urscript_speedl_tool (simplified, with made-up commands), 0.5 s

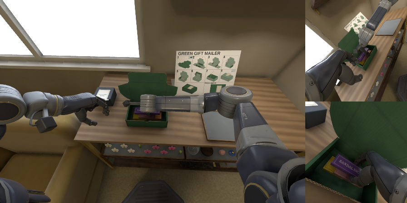R -25 579 417, 1 100 0, 4 0 100, 35, tips 15 21 124, 23 70 125, 6 70 125, -10 43 56, -22 42 51. L -197 381 243, 20 98 2, -59 13 -79, 36, tips 16 -21 125, 24 -72 126, 6 -72 125, -10 -40 66, -21 -39 59. Base. Head -3 50. Camera 648, 0 77 64, 100 0 0

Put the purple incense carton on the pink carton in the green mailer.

right: speedl(in_tool([0.000, 0.000, 0.022, 0.00, 0.00, 0.00]), a=5)
right: rq_move(154)
right: set_thumb([-0.003, -0.039, 0.008])
right: set_index([0.002, 0.023, 0.004])
right: set_middle([0.001, 0.022, 0.006])
right: set_ring([0.000, 0.000, 0.000])
right: set_little([0.000, 0.000, 0.000])
left: speedl(in_tool([0.000, 0.000, 0.000, 0.00, 0.00, 0.00]), a=5)
left: rq_move(158)
left: set_thumb([0.000, 0.000, 0.000])
left: set_index([0.000, 0.000, 0.000])
left: set_middle([0.000, 0.000, 0.000])
left: set_ring([0.000, 0.000, 0.000])
left: set_little([0.000, 0.000, 0.000])
set_base([0.000, 0.000, 0.000])
set_head([0.00, 0.00])
